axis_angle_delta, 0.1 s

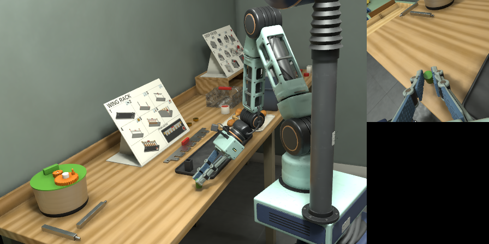R 401 49 51, 35 68 -65, 89 -46 0, 20. Base. Camera -450 952 714, 67 -66 -34, -73 -68 -9

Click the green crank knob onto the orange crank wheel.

position: 1.3 1.3 2.0; rotation: 0.68 -0.21 0.71 0.7; gripper: 0.0
base: 0.0 0.0 0.0
